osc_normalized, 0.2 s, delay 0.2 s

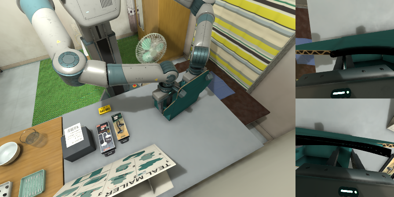R 628 38 43, 0 0 -100, 0 -100 0, 44. L 628 233 34, 0 2 -100, 1 -100 -2, 9. Base. Camera 916 -241 661, -51 31 -80, 58 81 -6

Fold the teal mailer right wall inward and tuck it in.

[0.000, -0.037, -0.006, 0.010, -0.003, 0.000, 0.60, 0.000, 0.000, 0.000, 0.000, 0.000, 0.000, 1.00, 0.000, 0.000, 0.000]
